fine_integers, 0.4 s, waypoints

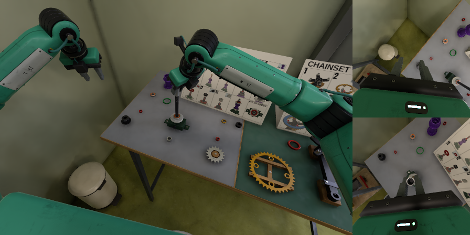R 599 112 203, 30 36 -88, 77 -63 0, 19. L 588 438 221, 32 11 -94, 34 -94 0, 44. Base. Camera 134 19 559, 67 14 -73, 20 -98 0
59870,11202,20285,-25895,-12286,-6455,1905,58829,43788,22141,-29934,-5172,-5313,4405,0,0,0

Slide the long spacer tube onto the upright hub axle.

59797,11190,14098,-25897,-12286,-6425,7,58820,43774,22147,-29929,-5169,-5314,4405,-3,13,1
